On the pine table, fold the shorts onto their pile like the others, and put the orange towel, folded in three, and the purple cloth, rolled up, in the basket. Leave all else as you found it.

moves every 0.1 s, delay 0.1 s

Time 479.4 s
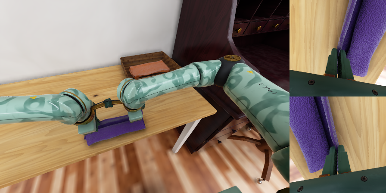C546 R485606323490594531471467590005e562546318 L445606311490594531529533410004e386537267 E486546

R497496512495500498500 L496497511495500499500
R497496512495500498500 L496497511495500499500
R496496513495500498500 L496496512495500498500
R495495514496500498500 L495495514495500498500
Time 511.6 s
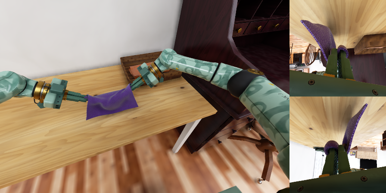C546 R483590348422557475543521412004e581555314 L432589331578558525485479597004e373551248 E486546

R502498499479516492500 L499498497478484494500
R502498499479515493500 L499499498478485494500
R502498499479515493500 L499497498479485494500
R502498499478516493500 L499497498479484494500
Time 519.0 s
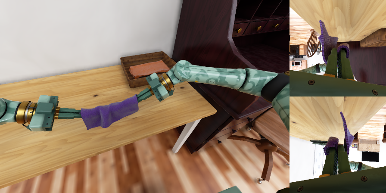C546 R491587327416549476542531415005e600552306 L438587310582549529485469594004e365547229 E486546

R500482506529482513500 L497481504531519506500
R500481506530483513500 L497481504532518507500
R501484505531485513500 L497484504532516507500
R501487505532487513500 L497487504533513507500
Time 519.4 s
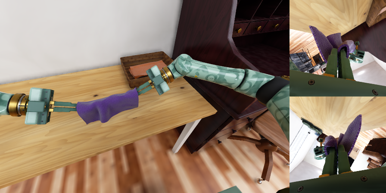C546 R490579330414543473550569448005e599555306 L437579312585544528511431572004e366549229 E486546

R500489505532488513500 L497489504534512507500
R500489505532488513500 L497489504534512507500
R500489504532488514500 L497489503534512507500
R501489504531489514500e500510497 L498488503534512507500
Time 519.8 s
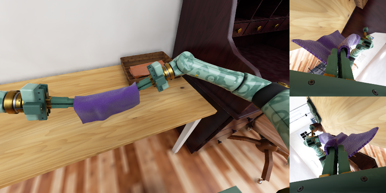C546 R489575332411538476541591493004e599560305 L436575314587538532529409530004e366552228 E486546

R501488504531489514500 L498488503534511507500
R501488505532489514500 L498488503533511507500e503515500
R500489505532489513500 L497488503533511507500e505520502
R500489504532489513500 L497489503534512507500e506522504
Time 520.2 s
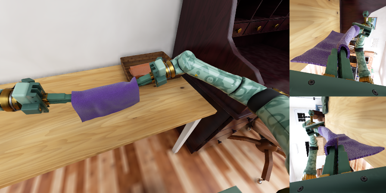C546 R489571334408531476520590539004e598565304 L436570316589531534539410480004e367556228 E486546

R500489504532488514500 L497489503534512508500e507523505
R501489504532488514500 L497489503534511508500
R501488504532489514500 L497488503534511507500e509520508
R501489503532490513500 L497489502534511507500e511521509
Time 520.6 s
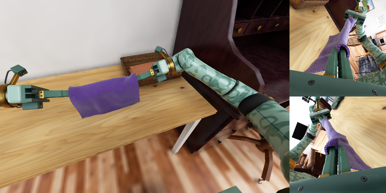C546 R488566335407524473495565576004e594570304 L435566317591525532540435435004e369565230 E486546

R502491503533492513500 L497492501534509508500
R502494503533494513500 L498494501535506509500
R501495502533495513500 L498495501535504509500
R502495502534496513500 L497495501535504510500
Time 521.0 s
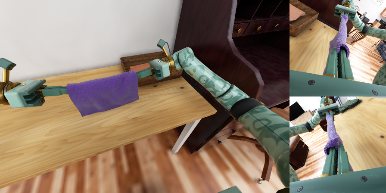C546 R488564336406520472477522595004e589576303 L435564319593520532536479409004e373573233 E486546

R502495502534496513500 L497495501534504510500
R502495502534496513500 L498495500534504509500
R502495502534496513500 L498495500535504509500
R502495502534496513500e492511497 L498495500535504509500
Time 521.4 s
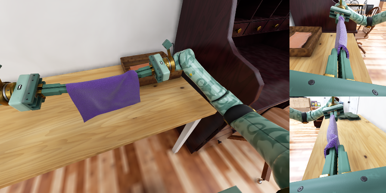C546 R488562337405515474471471591004e585582301 L435562319593515535529528409004e377579233 E486546

R502496502534496512500 L497495501535504510500
R502495502533496512500 L497495501535504509500
R502495502533496513500 L497494500535504509500
R502495502534496513500 L498495499534504509500e512511507
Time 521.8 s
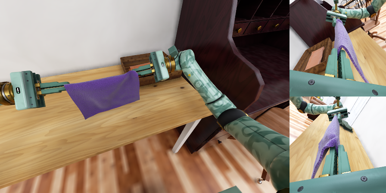C546 R488560337404511474474428565004e581586300 L434560320593510535517572433004e383586236 E486546

R502495502534496513500 L498496500534504510500
R503495502533496513500 L498495500535504509500
R503496501533496513500 L497495500535504509500
R503496501531496512500 L497495499533504509500
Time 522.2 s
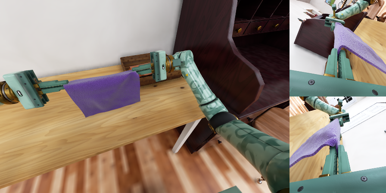C546 R488559338404506471487404523004e574590299 L435559320594506532503597474004e388591239 E486546

R502497501521498508500 L497497499521503506500
L498498499
R503498500 L498498498502500500500
hold
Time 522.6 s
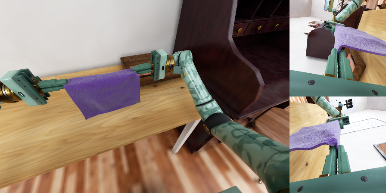C546 R487558338405504470496400499004e570592299 L434558320595504530496600498004e392593243 E486546

hold
L498499499
hold
hold
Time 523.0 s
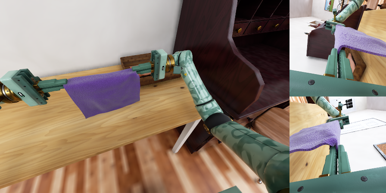C546 R487558338405504470496400499004e570592299 L434558320595504530497600498004e392593243 E486546

hold
hold
R502499501490500497500 L498499499490500497500
R502499501480500494500 L498499499480499494500
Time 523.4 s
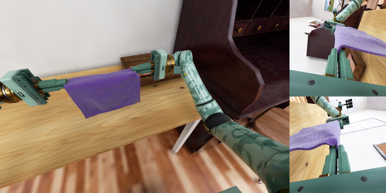C546 R487558338405504470495400501004e570592299 L435558320595504530497600497004e392593243 E486546

R502499501475501492500 L498499499475499492500
R502499500474501491500 L499499499474499491500
R502499500473501491500 L499499499474499491500
R502500501473501491500 L498500499474499492500
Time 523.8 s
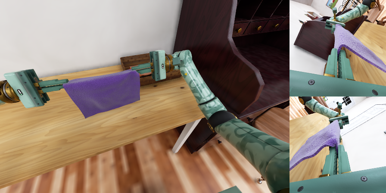C546 R487558338405504469484408536004e573589300 L434558321595504530508592462004e389591241 E486546

R501500501474501492500 L499500499473500492500
R501499501474501492500 L499499500473499491500
R502499501472501491500 L499499500472499491500
R502500501471501490500 L499499499472499491500
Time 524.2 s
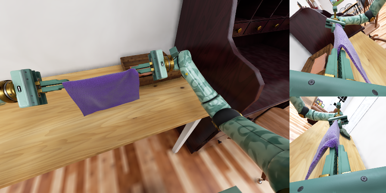C546 R487558338405504469475430567004e577587301 L434558321595504530519570431004e384587239 E486546

R501500501471501490500 L498500500471499491500
R501500501471501490500 L498500500471499490500
R501500501471501491500 L499501500471499490500e496495498
R502500501471501491500 L499500500471499491500
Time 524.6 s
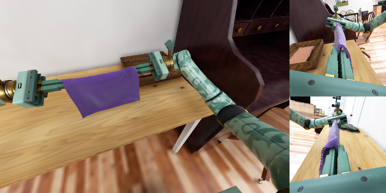C546 R487559339405504469470467590004e580584302 L434559321595504530528533410004e381583237 E486546

R502500501471501490500 L499500500470499491500e500500500
R501501501471501490500 L498500499470499491500
R501501501470502490500e504497500 L499501500471499490500e501502500
R502500501470501490500e500501499 L499500500471499490500e500500500
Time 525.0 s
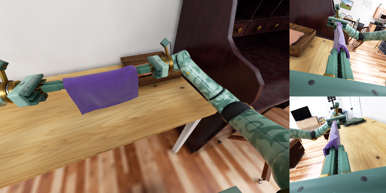C546 R487560339405504469470511595004e583580303 L434559322595504530531489405004e380582237 E486546

R502500501471501491500 L499500500471499491500e502502501
R501500501471501491500e500501499 L498500500471499491500e502502501
R501500501471501490500e499502499 L499500500471499491500e501501501
R501501501471501490500 L498500500471499491500e500501500
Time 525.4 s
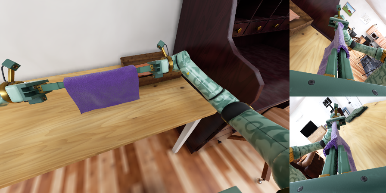C546 R487560340405504470476552582004e583581303 L434560322595504530528448419004e381583238 E486546

R502500501471501490500e501499500 L498500500470499490500e500499500
R502500501471501490500 L499500500470499490500e500500500
R501500501471501491500e499502499 L499500499471499491500e500499500
R501501501470501491500 L498500500471499491500e500500500
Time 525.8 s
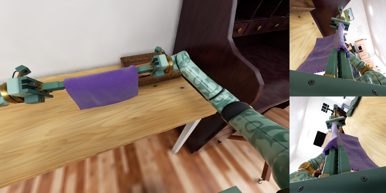C546 R487561340405504469487583554004e583580303 L434561322595504530520416449004e381583238 E486546

R501501501471501490500e499502499 L498500500471499491500e499499500
R502500501471501490500 L499499500471499490500e500500500
R502500501471501490500e498502499 L499499500471499491500e500500500
R502500501472501491500 L499500500471499491500
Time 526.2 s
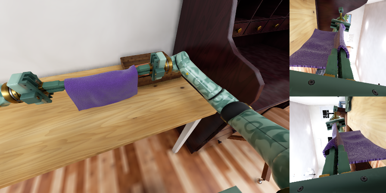C546 R487561340405504470500599515004e583581303 L434561323595504530508401488004e381583238 E486546

R501501501472501491500e500501500 L498500500472498491500e499499499
R501500502472502491500e501499500 L498500500472498491500
R501501501472502490500 L499501500472499491500e501501500
R501500501472501490500e501499500 L498500500472499491500e501500501
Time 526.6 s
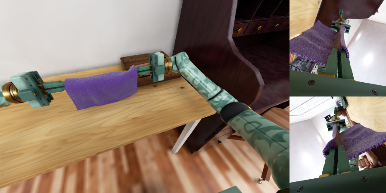C546 R486562341405504470512596475004e582581303 L434562323595504531495404528004e381583238 E486546

R501500502472501491500 L498501500472499491500e501502501
R501501502472501491500e498503499 L498500500472499492500
R502501501472501491500 L499500500471499492500e499498500
R501500501472501491500e500500499 L499500500472498491500
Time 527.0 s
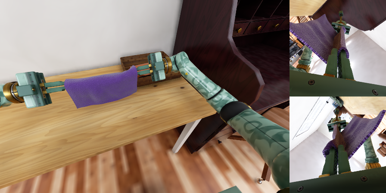C546 R486563341405505470523576440004e582580303 L433562324595505531484424563004e381582238 E486546

R501500501472502490500e501499500 L499501500472498491500e501501500
R501501501471502490500e499501499 L498501500472499491500e501500501
R501501501472501491500e500501500 L498501500471499491500e501501502
R501500501472501491500 L499500500471499491500e500500501
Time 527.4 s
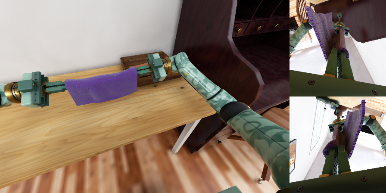C546 R486563342405505470529543414004e582581303 L433563324595505531474457587004e381583239 E486546

R501500501472501490500e500499500 L499500501472499491500
R502500501472502490500 L499500500472499491500
R501501501471502491500 L499501500472498492500
R501500502472501491500 L499501500472499492500
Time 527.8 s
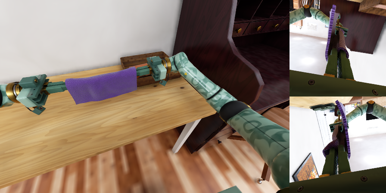C546 R486564342405506470530502405004e582580304 L433564325595505530470498595004e380581239 E486546

R501500501472501491500 L499500500471499491500
R501500501474501491500 L499500500473499491500
R501500500483501494500 L499500499483499495500
hold
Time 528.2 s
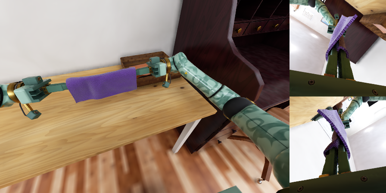C546 R486564343405506469526463411004e584577305 L433564325595506530470537588004e377577238 E486546

hold
R502499500499500500500
hold
hold
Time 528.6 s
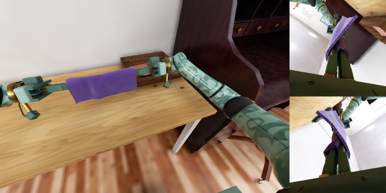C546 R486564343405506469526461412004e584576305 L433564325595506530470539587004e377576238 E486546

hold
hold
hold
hold
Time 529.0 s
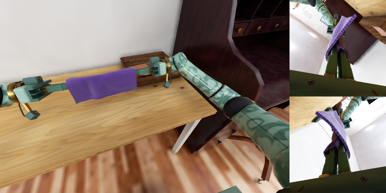C546 R486564343405506469526461412004e584576305 L433564325595506530470539587004e377576238 E486546

hold
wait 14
R499512507497501496500 L498512506495500501500
R497526513495501493500 L496525512491499502500
R495533517493501491500 L494532516489499503500
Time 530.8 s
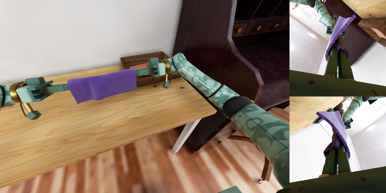C546 R485568345405508470524458413004e584576306 L432568327595508530469542585004e377576239 E486546

R496531516493501491500 L494531515490499504500
R497527512495501491500 L496527511491499504500
R498524509496502491500 L497523508492498504500
R498521507497502492500 L498522507492498505500
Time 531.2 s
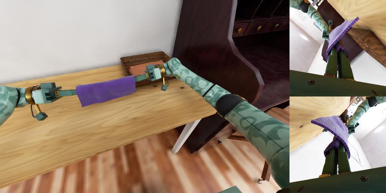C546 R484581350406517470518448417004e578576308 L430580332594517530466552578004e380577244 E486546

R499521506497502492500 L498521506492499505500
R499521506497501492500 L497521506493499505500
R499521506497501492500 L498521505493499505500
R500518503497502492500 L499519502493498505500
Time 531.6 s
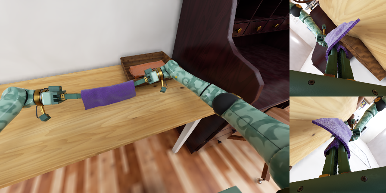C546 R483590353408526470510443419004e575575309 L429589335592526529461557572004e381577247 E486546

R501516499497502492500 L500516499493498504500
R502514497498502493500 L500514496494498504500
R502514496498502493500 L500514495494498504500
R504512491497502493500 L502511490494498504500
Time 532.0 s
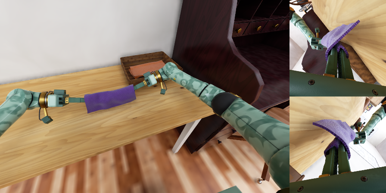C546 R483597353410534472502439421004e574575309 L430597335590534529456561565004e382577247 E486546

R506509485496502493500 L505508484493498503500
R507507481496502494500 L506507481493498503500
R507507481496502494500 L505507481493498503500
R506506482496502494500e519495497 L505506482493497502500
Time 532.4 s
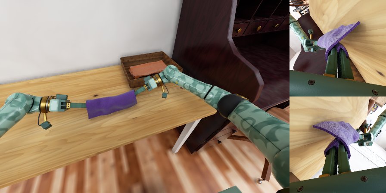C546 R485601347413541472494435424004e580575307 L432601329587541528451565558004e379576243 E486546

R506504483496503495500e519488500 L505505483494497502500
R506503484496503496500e519483501 L505503483494498501500
R506502484496502496500e516481501 L505502483494498501500
R506503484495502496500e514481502 L505503484494498501500
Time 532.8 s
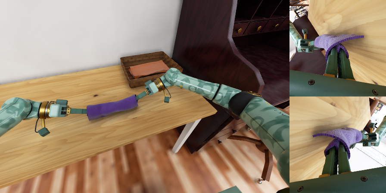C546 R487603340415545474486432428004e587571307 L434603322585545527447569550004e375572237 E486546

R505503485496502496500e512481502 L504503485495498501500
R504502490497502497500 L503502490
hold
L500499498499500500500
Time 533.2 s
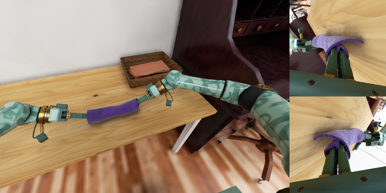C546 R489604335416548474481429432004e592565307 L435604318584547527445571545004e371566234 E486546

hold
hold
hold
R501501494499501498500 L501501495498499501500
